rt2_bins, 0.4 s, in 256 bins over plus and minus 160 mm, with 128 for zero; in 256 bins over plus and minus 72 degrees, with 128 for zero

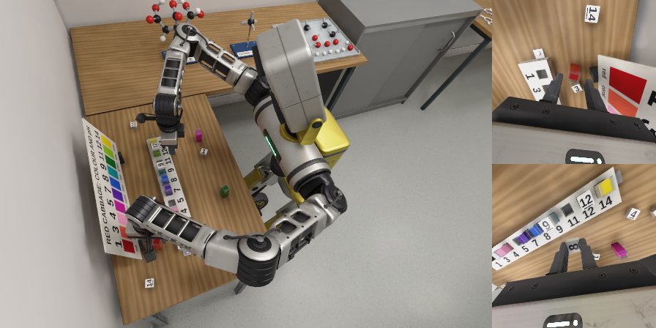R 379 -178 118, 0 0 -100, -28 -96 0, 23. L 508 103 88, 0 0 -100, 93 -37 0, 42. Base. Camera 461 401 950, -30 -45 -84, -92 38 13

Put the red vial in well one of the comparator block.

0 151 161 128 128 128 54 226 128 128 128 128 128 128 158 128 128 128
